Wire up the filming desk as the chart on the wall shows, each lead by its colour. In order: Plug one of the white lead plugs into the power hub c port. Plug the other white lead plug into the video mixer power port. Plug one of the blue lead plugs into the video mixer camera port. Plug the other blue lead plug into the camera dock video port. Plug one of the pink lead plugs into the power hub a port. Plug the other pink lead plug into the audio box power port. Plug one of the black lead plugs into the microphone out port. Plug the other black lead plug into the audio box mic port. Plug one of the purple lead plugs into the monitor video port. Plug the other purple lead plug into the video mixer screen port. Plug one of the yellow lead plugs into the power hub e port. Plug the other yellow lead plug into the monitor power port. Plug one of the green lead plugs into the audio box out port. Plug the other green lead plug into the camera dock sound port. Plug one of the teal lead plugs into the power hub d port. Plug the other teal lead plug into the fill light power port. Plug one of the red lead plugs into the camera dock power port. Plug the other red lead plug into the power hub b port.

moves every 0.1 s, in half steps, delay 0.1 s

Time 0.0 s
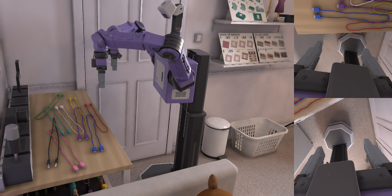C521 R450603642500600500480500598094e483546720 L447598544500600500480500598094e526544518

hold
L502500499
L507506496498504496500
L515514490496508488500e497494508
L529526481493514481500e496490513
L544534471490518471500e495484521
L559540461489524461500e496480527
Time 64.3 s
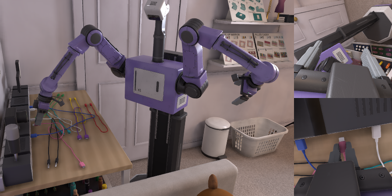C521 R361659545470595486459500591015e430544575 L607595524482567572479569430094e547527519

hold
hold
hold
hold
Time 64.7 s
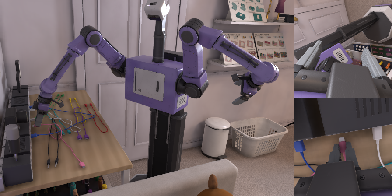C521 R361660545470594486459500591015e428545575 L607595524482567572479569430094e547527519

R500500500
hold
hold
hold
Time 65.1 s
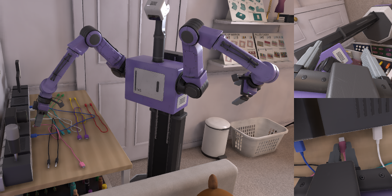C521 R361660545470594486459500591015e428545575 L607595524482567572479569430094e547527519

hold
hold
hold
hold
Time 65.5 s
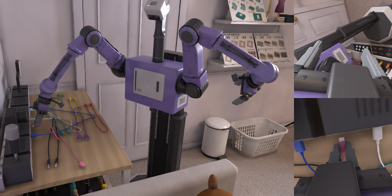C521 R361660545470594486459500591015e428545575 L607595524482567572479569430094e547527519

hold
R494500496
R488500495
R485502492501502502500
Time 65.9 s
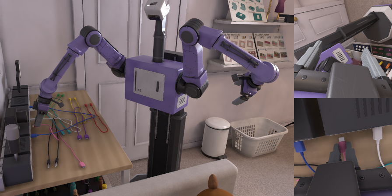C521 R361660544470594486459500591015e428545575 L607595524482567572479569430094e547527519

R482502491
R482502491
R482500491500500500500
R483500493
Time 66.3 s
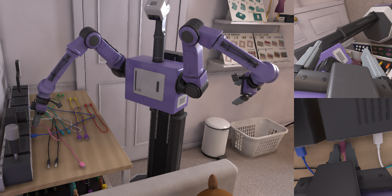C521 R359660543470594487459499591015e428547574 L607595524482567572479569430094e547527519

hold
hold
hold
hold
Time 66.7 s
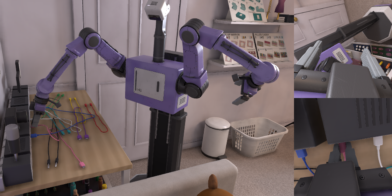C521 R358660543471595487459500591015e427548573 L607595524482567572479568430094e547527519

R482504491
R474506488
R473508487
R479506490
R491504496
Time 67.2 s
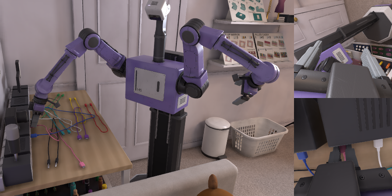C521 R357660543471595487459500591015e426548573 L608595524482568572479568430094e547527519

R500502500
R501502502
hold
hold
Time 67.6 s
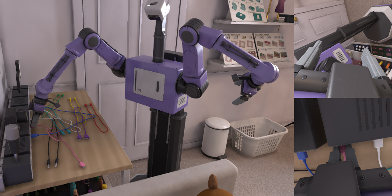C521 R357660543470595487459500591015e427548573 L607595524482567572479569430094e547527519

hold
hold
hold
R502500499500500500513
hold
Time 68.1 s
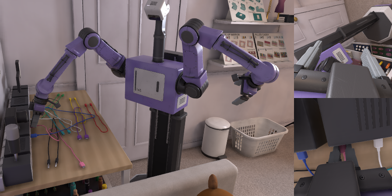C521 R357660543470594487459500591015e427548573 L607595524482567572479569430094e547527519

hold
R500500500
R503490501
R506476504
R519454502500498500500
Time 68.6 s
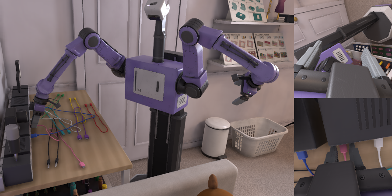C521 R357660543470594487459500591028e427547573 L607595524482567572479569430094e547527519

R536432495500494500500
R554428479500484500500e562452511
R573442459502472499500e557458511
R581464443501460497500e544468511
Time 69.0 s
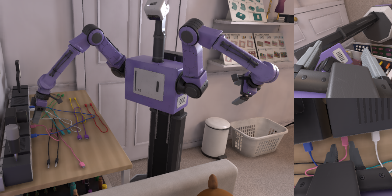C521 R361652542470594486457500590028e433542575 L607595524482567572479569430094e547527519

R581482434503450496500
R578494432503446496500
R575498431503444496500
R575500431501444497500
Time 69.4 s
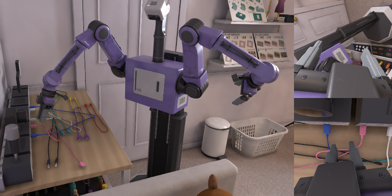C521 R373647533475595481438499578028e438538577 L607595524482567572479569430094e547527519

R575500431501444497500
R575500431501446497500
R574500434504446498500
R574500434504446498500
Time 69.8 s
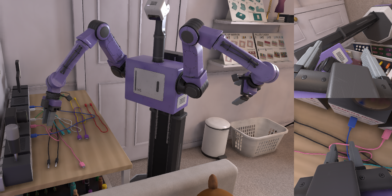C521 R384647523482595475418500558028e438537578 L607595524482567572479569430094e547527519

R574500434502444499500
R576500433502444499500
R576502433502444499500
R574502434504444498500
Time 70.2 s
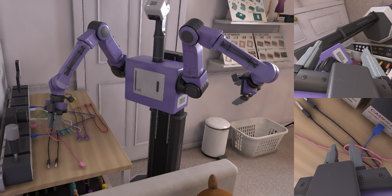C521 R395647513490596473405499532028e438538577 L607595524482567572479569430094e547527519

R574502434504444498500
R574500434502446499500
R575500435502446499500
R575500435502446499500
